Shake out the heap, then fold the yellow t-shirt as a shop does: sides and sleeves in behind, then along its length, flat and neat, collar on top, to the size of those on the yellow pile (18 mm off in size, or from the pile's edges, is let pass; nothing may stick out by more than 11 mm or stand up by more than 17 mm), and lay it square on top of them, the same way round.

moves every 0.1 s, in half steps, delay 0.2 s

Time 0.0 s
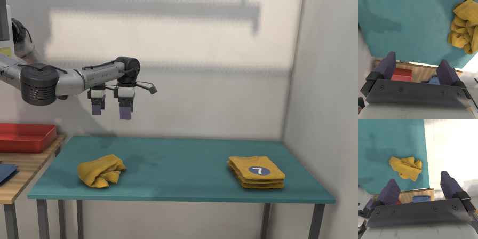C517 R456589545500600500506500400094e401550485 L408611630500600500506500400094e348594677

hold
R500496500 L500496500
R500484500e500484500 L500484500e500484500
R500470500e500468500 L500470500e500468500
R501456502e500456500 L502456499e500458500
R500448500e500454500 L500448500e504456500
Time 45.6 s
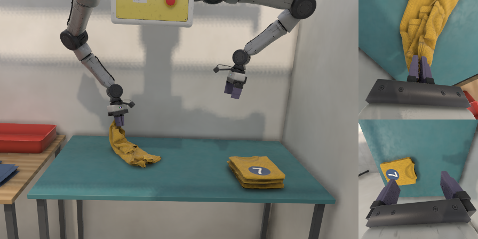C517 R567587627483598497482500598094e626479607 L430640655519597483435500424005e376527650

R501538502e500540500 L500540500e500540500
R500538500e500540500 L500538500e498540501
R500542500e500542500 L500540500e498542501
R500544500e500544500 L500542500e500544500
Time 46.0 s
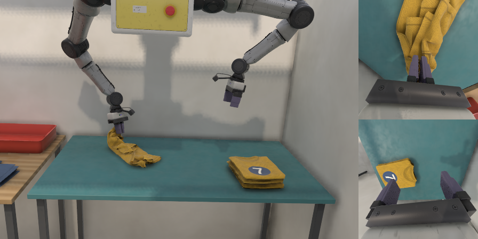C517 R567594627483598497482500598094e626488607 L430648655519597483435500424005e376536650

R500542500e500544500 L500542500e500542500
R500540500e500542500 L500542500e500542500
R500536500e501540497 L501538502e498540501
R500528500e502532492 L500526500e492532502
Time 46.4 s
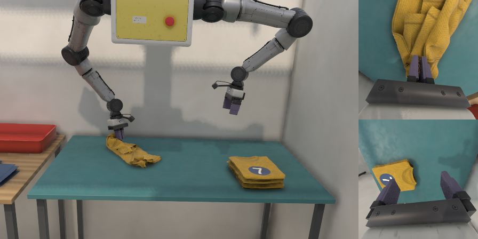C517 R567603627483598497482500598094e626497607 L430657655519597483435500424005e376545650

Re502518492 L500512500e493516504
Le498504501
hold
hold
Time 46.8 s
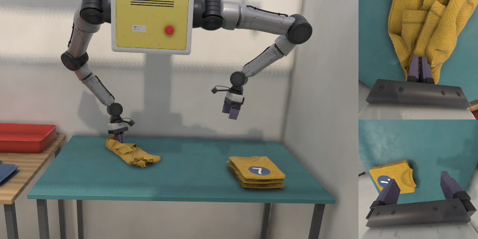C517 R567606627483598497482500598094e626502606 L430660656519597484435500424005e375549650

hold
hold
L500502500499500498527
hold
hold
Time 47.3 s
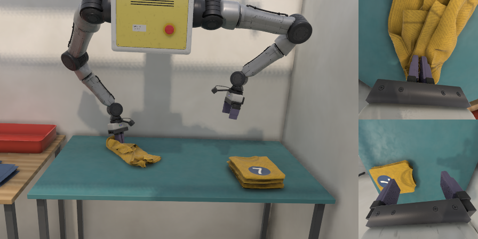C517 R567607627483598497482500598094e626502606 L430660656519597483435500424005e375549650

hold
hold
hold
hold
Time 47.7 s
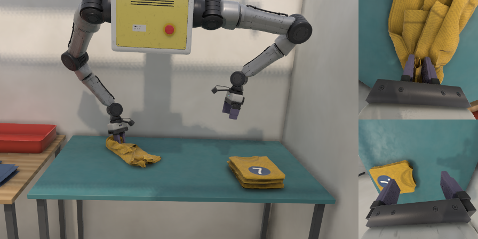C517 R567607627483598497482500598094e626502606 L430661656520596483435500424032e375549650

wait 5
L495476503503500505500
L493452507505500509500
L488440512508500509500
L491442508509500511500
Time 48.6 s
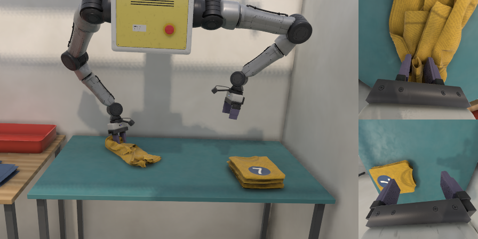C517 R567607627483598497482500598094e626502606 L429656656517597485435500424032e373546651

L494442501512500516500
L498444497517500520500
L501442494520500521500
L500442493518500522500
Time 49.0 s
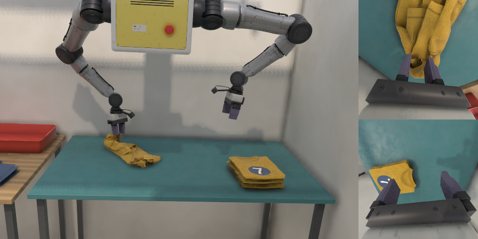C517 R567607627483598497482500598094e626502606 L427643657506600494435500424032e367540652

L499442494518500522500
L500442496519500523500
L500442493519500523500
L500446493518500522500
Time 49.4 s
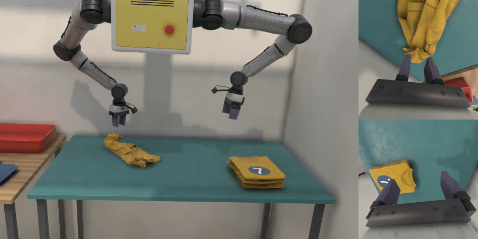C517 R567607627483598497482500598094e626502606 L427631656490599508435500424032e366537653

L500466496511500514500e511492514
hold
L500500500
hold
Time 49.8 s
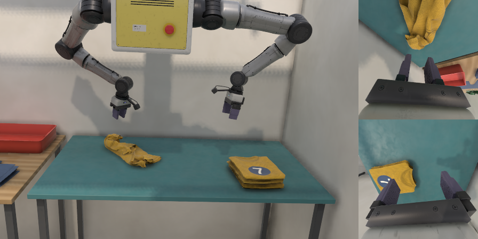C517 R567607627483598497482500598094e626502606 L427623655480596517435500424032e368536655

hold
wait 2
L502500499
L506502499501498497500
L517504497503492493500
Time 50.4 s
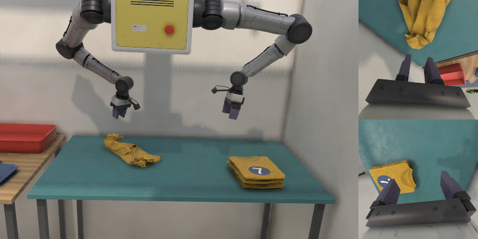C517 R567607627483598497482500598094e626502606 L427623655480596517435499424032e368536655

L526506493504484491500
L536508490503476486500
L547510488504468483500e507540477
L554510485505460481500e509550469
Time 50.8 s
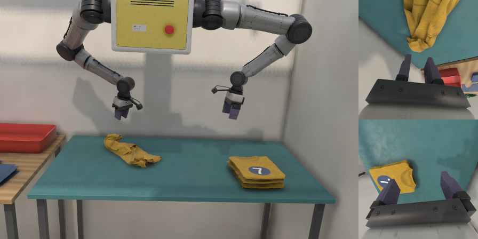C517 R567607627483598497482500598094e626502606 L432624653484597517444505417032e369539654

L561510484503452477500e512554462
L562510486503446475500e513554457
L562510483502440473500e516558450
L561510481500432474500e517562443
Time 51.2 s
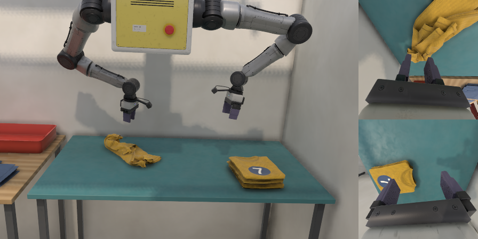C517 R567607627483598497482500598094e626502606 L446627650496599516482515403032e372550646

L560510482498426473500e519564435
L552512482496420474500e519562427
L542512484494416475500e519558420
L533514485492412479500e519554416
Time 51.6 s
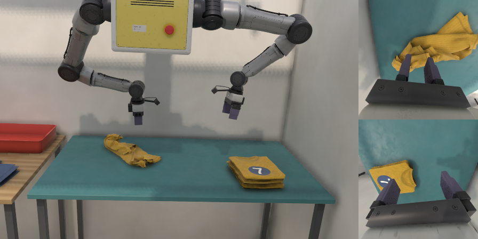C517 R567607627483598497482500598094e626502606 L458629646506599514539511408032e375563633

L521516485490410480500e518548411
L510520482488410484500e518542407
L496524479487410487500e518536407
L486528478488410491500e518530407
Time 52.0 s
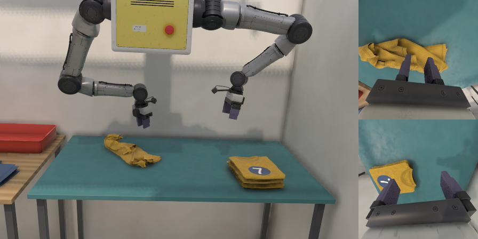C517 R567607627483598497482500598094e626502606 L462632643511599512583498444032e380574614

L477530474487414494500e516522408
L471530471486420497500e514516412
L467532469488424500500e513512417
L463530466488430503500e512506424
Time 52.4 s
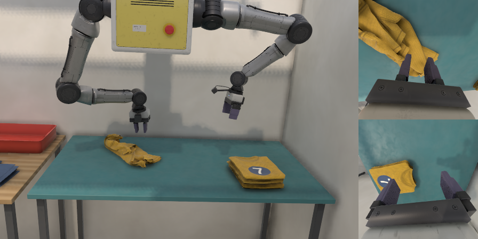C517 R567607627483598497482500598094e626502606 L457639637508599508599491512032e383579595

L463528466489438505500e510502433
L462524469491446505500e508500441
L466522471494456506500e506498449
L472516473493466504500e505496459
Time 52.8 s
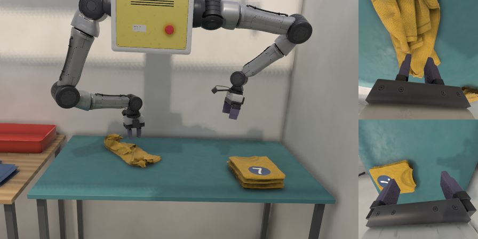C517 R567607627483598497482500598094e626502606 L450644631503600503587496550032e385580581

L480512479495476503500
L488508488498486504500
L495504496499494503500
hold
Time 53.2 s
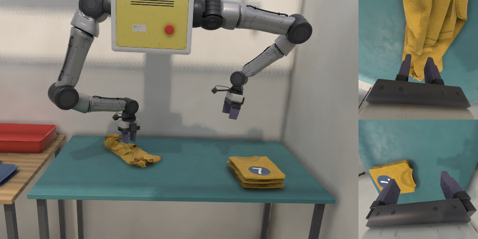C517 R567607627483598497482500598094e626502606 L445647626500600500576500565032e386579574

hold
hold
L500516504
L498532508
L499540510
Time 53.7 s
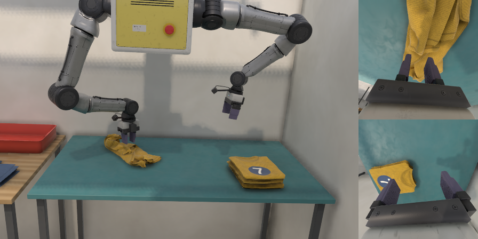C517 R567607627483598497482500598094e626502606 L445648627500600500575500566032e387579574

L498538508
L500532504
L500526500
L499522498
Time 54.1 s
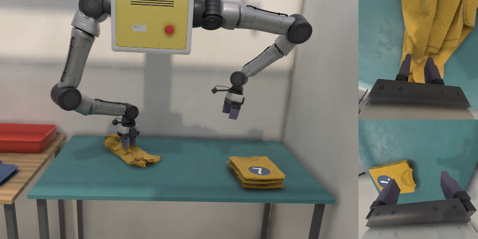C517 R567607627483598497482500598094e626502606 L445656628500600500575500566032e389580576

L500522500
L500522500
L501520502
L500512500
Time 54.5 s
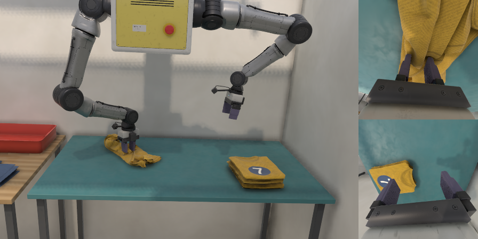C517 R567607627483598497482500598094e626502606 L445661628500600500575500566032e391581577

hold
hold
hold
hold
hold
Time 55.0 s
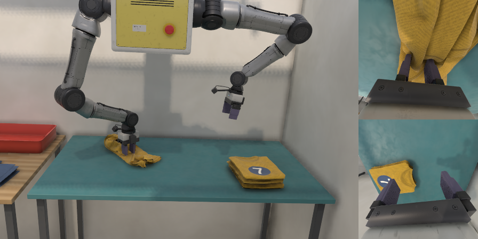C517 R567607627483598497482500598094e626502606 L445663628500600500575500566032e392581577

L502500496500500500468
L506500494
L506500494
hold
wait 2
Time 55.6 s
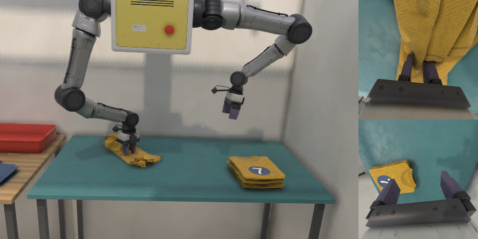C517 R567607627483598497482500598094e626502606 L445663627500600500575500566013e392581576

hold
hold
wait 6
R476508499501506497460 L493478497499504498500
R453516496500512496460 L484454493499508498500e464488494
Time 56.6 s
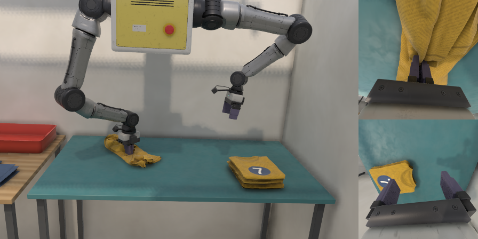C517 R567607627483598497482500598094e626502606 L445663627500600500575500566004e392581576

R437520496500516496460 L476444491500508500500e455484492
R438520498501518494500 L476448491500510500500
R435518497501518494460 L475462490500516500500
R429516499499518494461 L464480487500522500500
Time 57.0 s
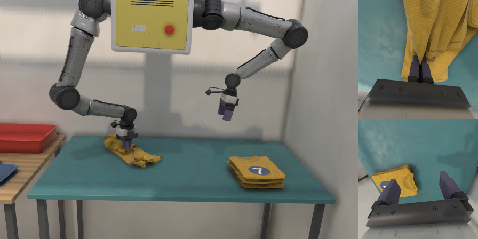C517 R556610626486599499493500600076e623511615 L442652626501600500579500561004e384578575

R425516499499520494500 L459488483500524500500
R426516501499520494500 L459490483500526500500
R429516499499520494500 L460488485500526500500
R427516500499520494500 L460488485500526500500
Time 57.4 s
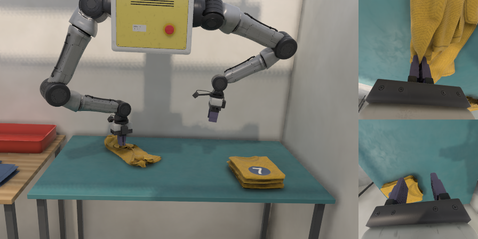C517 R542614626490599500505501600045e615526626 L435649623501600500587499549003e374574574

R426516498499520494500 L459490483500526500500
R426516498499518494500e435568540 L459490483500526500500
R427516500500518493500e431566537 L459488483498526501500
R426516501500520493500e429564529 L458488486500526500500
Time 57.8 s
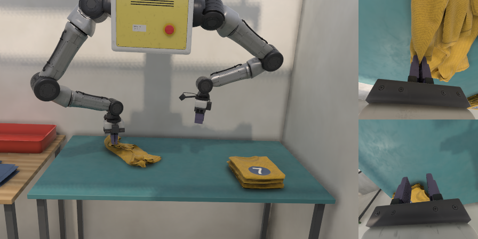C517 R527617626495600500520501598037e603541634 L426647619501600500595499532003e364568574

R426516498499520494500 L460488485500526500500
R426516498499520494500 L460490485500526500500
R426518501501520497500 L458496497500526500500
R423518505500520500500 L455504511500528500500
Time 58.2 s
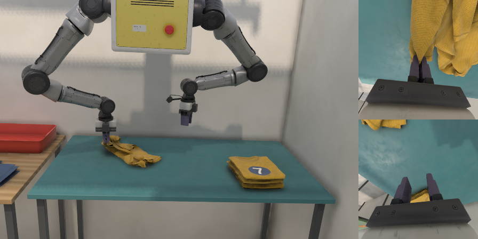C517 R511620626500600500534500594037e587554639 L418644616500600500599500513003e355561575

R424520507500520500500 L455508518500530500500
R424518507500520500500e428540504 L455508518500530500500
R424520502500522500500e427536503 L457508517500528500500
R422520506500522500500 L457508517500528500500
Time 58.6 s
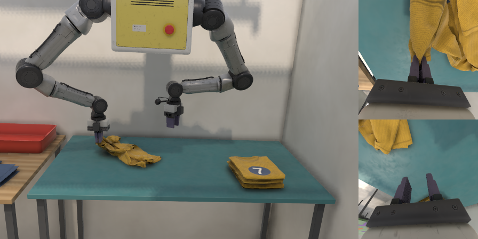C517 R493625627501600500549500587037e572564640 L407645619500600500599500490003e349556580

R424520507500520500500 L455508518500530500500
R423518505501520502500 L456508515500530500500
R423518505501522502500 L456508515500528500500
R423520505500522500500 L457508517500528500500
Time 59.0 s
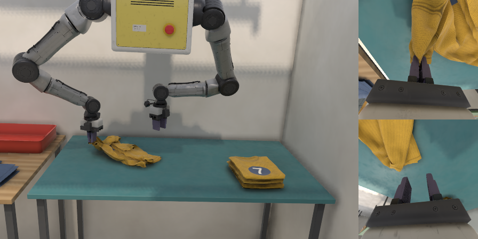C517 R479629628501600499561500580037e557571638 L399646622500600500596500472003e344551584

R424520507500520500500 L455508518500530500500
R428518504500520500500e429514492 L458506516500528500500
R456510501e456508497 L473504510500518500500
R485502502
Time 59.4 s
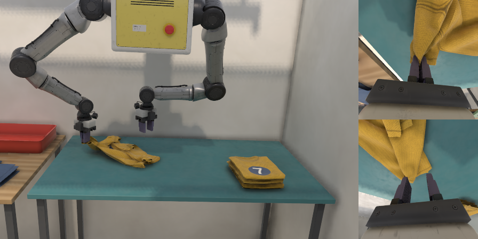C517 R463633629501600499572500569037e541576635 L389648625500600500588500452003e341547588

R503500501
hold
hold
hold
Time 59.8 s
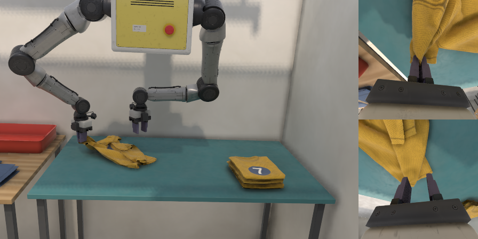C517 R459634629501600499575500567037e539576635 L387649626500600500585500448003e341547588

R485514509500504500500
R466526516501508502500
R454532521501508502500
R456532520500508500500
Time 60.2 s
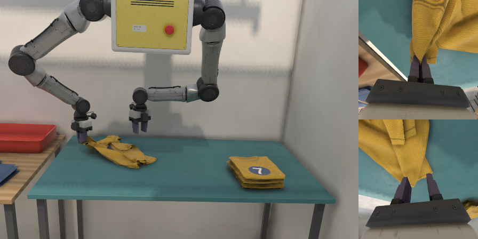C517 R455636631500600500576500564037e536576635 L387649626500600500585500448003e341547588

R457532522500508500500
R456530520501508502500
R456530520501508502500
R457530522501508502500
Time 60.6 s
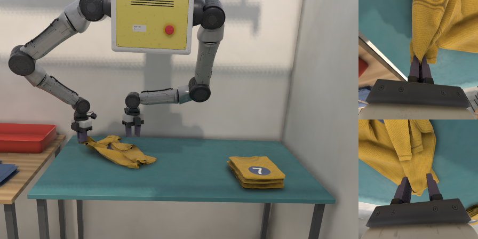C517 R447643635500600500580500560037e525577633 L387649626500600500585500448003e341547588

R457530522500508500500
R460528520500506500500
R474518511501504502500
hold
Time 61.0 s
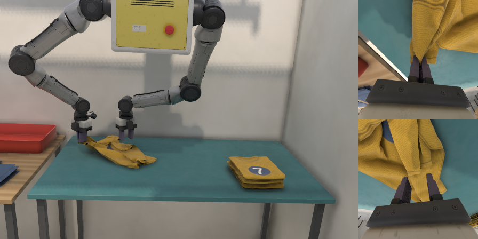C517 R438649639500600500583500556037e513576631 L387649626500600500585500448003e341547588

hold
hold
hold
Re498494508
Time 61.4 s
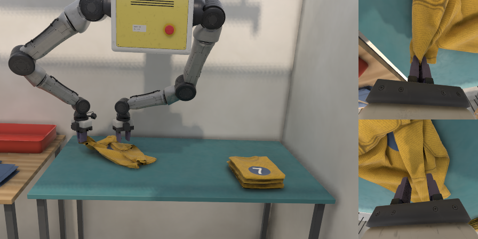C517 R436651640499600500584501555037e512575631 L387649626500600500585499448003e341547588

Re495488522
R499500503e493482535
Re491480539
Re489476540
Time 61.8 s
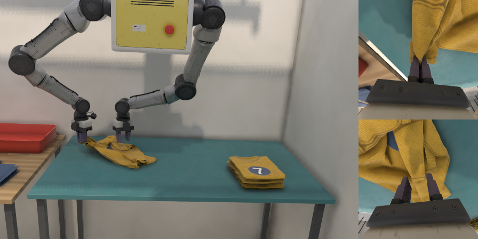C517 R436651640499600500584500555037e512573635 L387649626500600500585500448003e341547588

R502506496e489482528
R505520492499500498500e490496506
R508530486e493506488
R508534483e493508481
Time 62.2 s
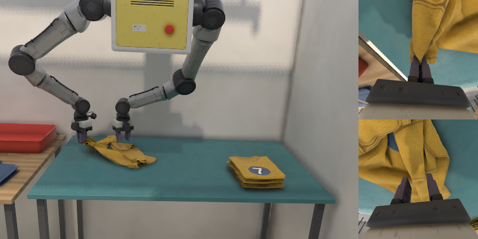C517 R436652640499600501584500555037e510570640 L387649626500600500585500448003e341547588

R506530487e491508482
R503526493
R501520497
R501518502e486498497
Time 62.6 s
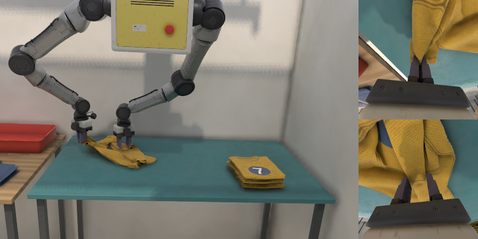C517 R438659637500600500584500555037e508571636 L387649626500600500585499448003e341547588

R501518502e484496500
R499520503e483496499
R500516500e485498498
Re493498500
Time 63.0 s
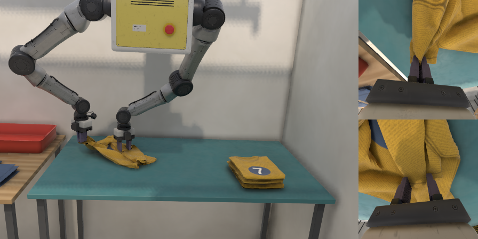C517 R438663637500600500584500555037e505571636 L387649626500600500585500448003e341547588

hold
hold
hold
R500500500500500500490
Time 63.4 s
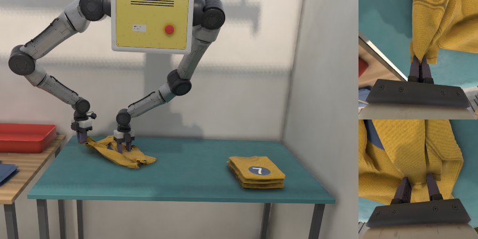C517 R438664637500600500584500555037e504570636 L387649626500600500585500448003e341547588

R500500500500500500490
R500502500500500500490
hold
R500500500500500500490
R500500500500500500490
R500500500500500500490
hold
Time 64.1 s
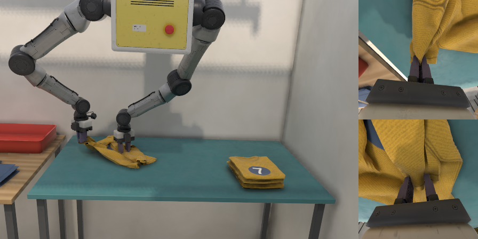C517 R438664637500600500584500555027e504570635 L387649626500600500585499448003e341547588

hold
R500500500500500500490
R500500500500500500491
R500500500499500498495
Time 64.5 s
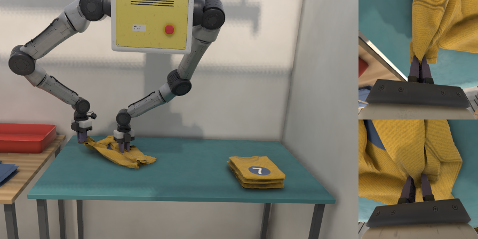C517 R438664637500600500584500555008e504570635 L387649626500600500585500448003e341547588

hold
hold
hold
hold
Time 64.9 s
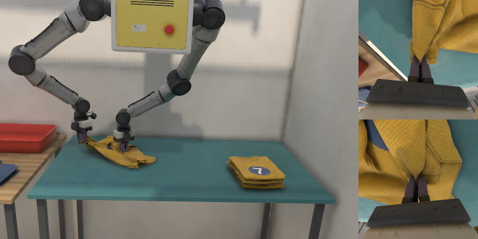C517 R438664637500600500584500555006e504570635 L387649626500600500585500448003e341547588

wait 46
R506480506501494502500
R512456512501490502500
R517444516502488499500
R516446514500488500500
R518456515500484500500
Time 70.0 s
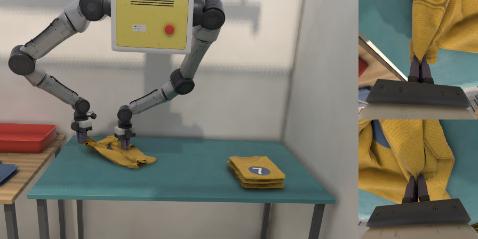C517 R440656639500600501580499560006e510569641 L388649626501600500585499448003e341547588

R528468523500478500500
R532474525500476500500e532478541
R532474525500476500500
R530474526500476500500
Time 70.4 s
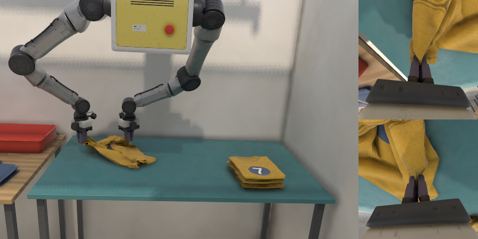C517 R446648643500600501569500572006e518565650 L387649626500600500585499448003e341547588

R532474525499476498500
R532474525499476498490
R529476524500478500500
R518484515500486500500
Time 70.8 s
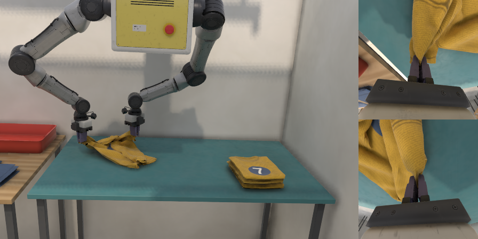C517 R452642649500600501556499583006e524561657 L387649626500600500585499448003e341547588

hold
hold
hold
hold
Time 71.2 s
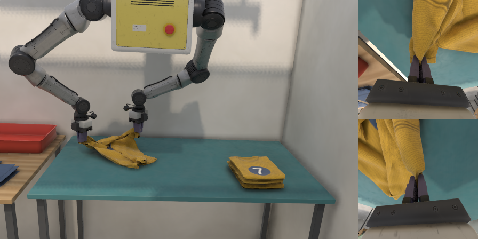C517 R454641650500600501553499585005e527559659 L387649626500600500585500448003e341547588

hold
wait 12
R523482507500490500500 L507480515500510500500
R549466515500484500500 L515460528500520500500
R563458522500482500500 L519452538500524500500
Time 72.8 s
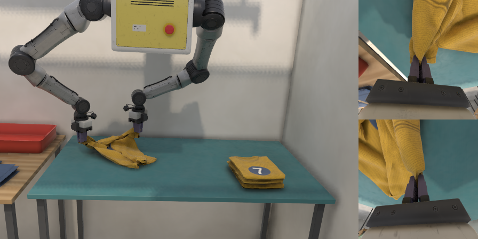C517 R457639651500600501549499587005e528558660 L388646628500600500583500444003e341546589

R563458518497480499500e560460536 L517454536500524500500
R559458516497480499500e556456534 L515454533500524500500
R559458520500480500500 L516452534500524500500
R561458519500480500500 L516452534500524500500
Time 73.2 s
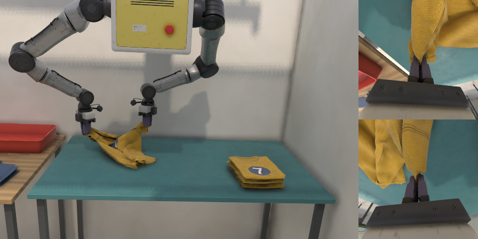C517 R468631654500600500538500592005e541550667 L391637634500600500573500432003e339544594

R560458517500480500500 L516452534500524500500
R558458518499480498500 L516452534500524500500
R558458518499482498500 L516452534501524502500
R557456517500484500500 L520450532503526501500
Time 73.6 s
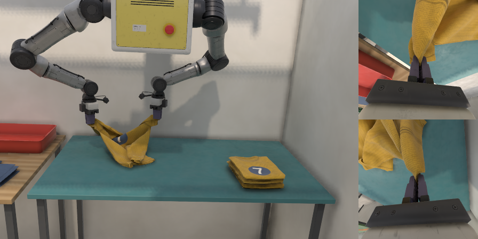C517 R482620659500600500523500597005e554541671 L395625643500600500558500419003e338541599

R558454514500484500500e556448510 L522448531503528501500
R557454512502484499500e552448508 L521446530503528501500e497486530
R556454515503486501500e553450503 L522444531503530501500
R555454513503486501500 L523442530503530501500
